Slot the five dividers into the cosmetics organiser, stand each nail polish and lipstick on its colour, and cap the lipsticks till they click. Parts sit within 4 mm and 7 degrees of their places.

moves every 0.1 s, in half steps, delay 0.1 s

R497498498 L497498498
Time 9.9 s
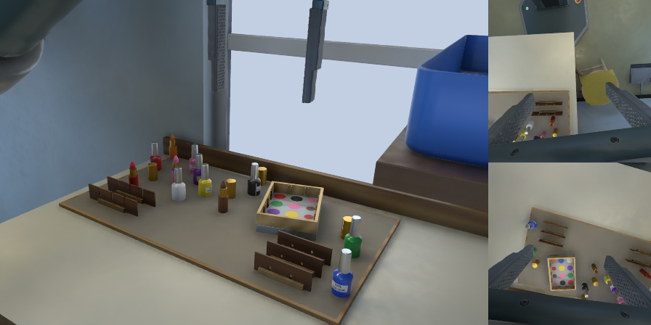C521 R506535397500600500409500542128e517458313 L390529424500600500409500542128e323475475

B500504501
B499516502
R494496501 L494500501 B497530504
L486500504 B495543507
B494552509
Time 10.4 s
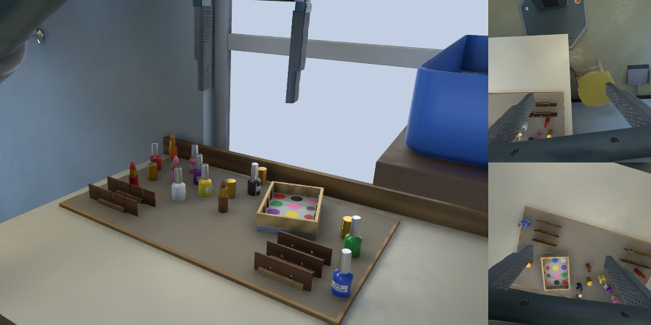C521 R495535403499600500409499541128e506458319 L378530428499600500409499541128e309476478

B494557509
B495556508
B495551508
B496542507
B497529505
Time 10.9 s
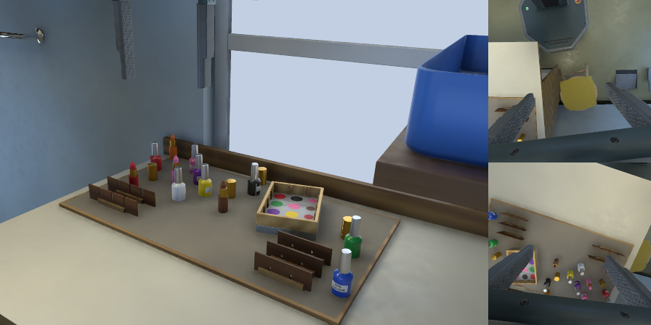C521 R465534416500600500407500538128e479458333 L347530438500600500407500538128e279475486

B499514502
hold
hold
hold
hold
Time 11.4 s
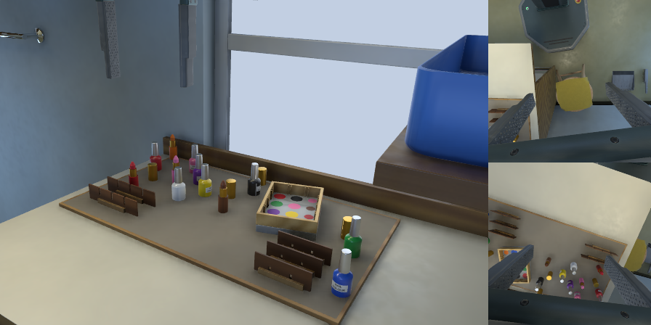C521 R463535417499600500407500538128e476458334 L345530439500600500407500538128e275475487

hold
hold
hold
hold
hold
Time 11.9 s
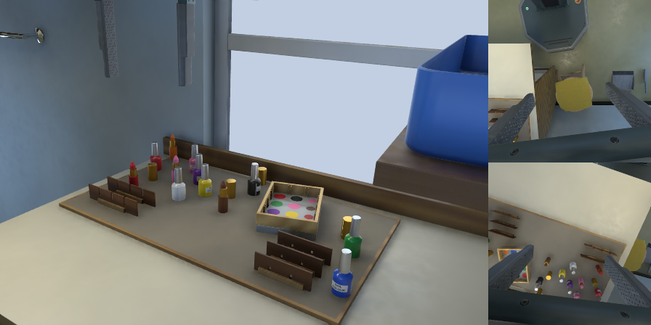C521 R462535418500600500407500538128e476458334 L344529439500600500407500538128e275475487

hold
R498496496500502500500
R504496493500506500500
R508498488503510500500
R512498486503512500500
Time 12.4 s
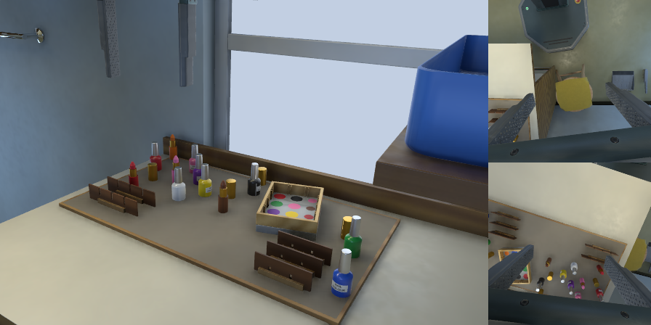C521 R463534416500600501409499541128e476459333 L344529439500600500407500538128e275475487

R514498483503516503500
R517498480503518503500e503510476
R520500477503522503500e502512470
R521502473503524503500e503516466
R524504470505526504500e506522463
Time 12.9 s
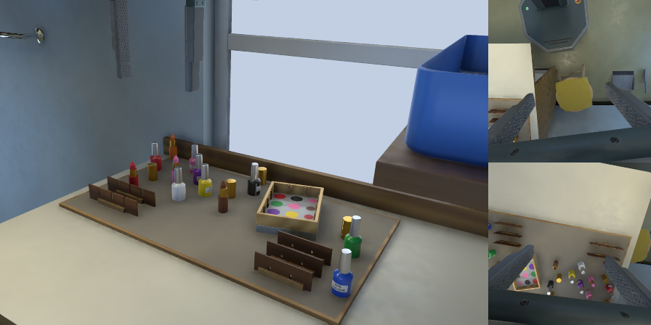C521 R467535413498600503415496553128e477462326 L344530439500600500407500538128e275476487

R525506469505528504500
R525510469503530505500
R523512467505532507500
R523516467503534508500
R520518467505536510500e508542457
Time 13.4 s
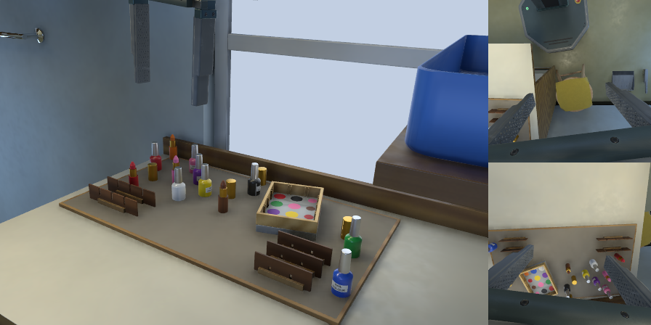C521 R473537406494599508430490571128e480470315 L344530439500600500407500538128e275476487

R519522469504538511500e509544460
R515526471504538511500
R512530474502538513500
R507534477502536515500e515564471
R503538481501536517500e517570475
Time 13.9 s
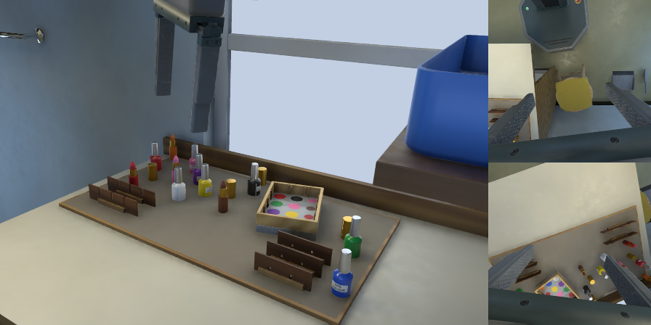C521 R477544400487598514455482587128e482482306 L344529439500600500407500538128e275476487

R498542487500536518500e519574482
R494544495500534518500e517574486
R489544501500534518500e518576495
R483544507499532520500e520582501
R477544514496530520500e522582511
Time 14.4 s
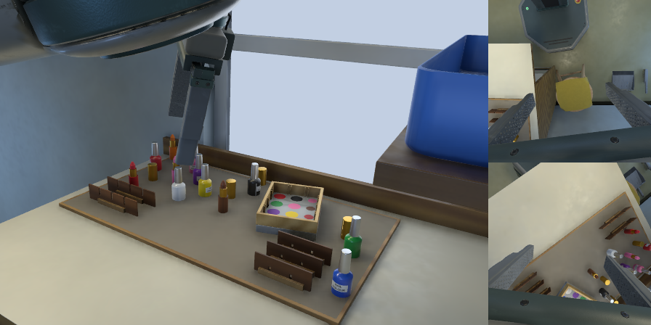C521 R476554399477595519483477596128e486499302 L344529439500600500407500538128e275476487

R472544520494528519500e523582523
R466542526494526519500e523582531
R461540532494524519500e525580538
R457536540493522517500
R453532544491520516500
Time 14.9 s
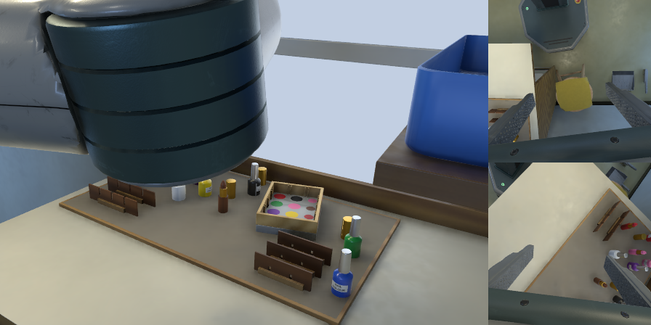C521 R469563406466592520505481598128e490515308 L344529439500600500407500538128e275476487

R451528547490518515500e521562564
R448524550489516512500e520554568
R447518552489514509500e518542574
R444514552488514508500e515532583
R444508552488512505500e514524581
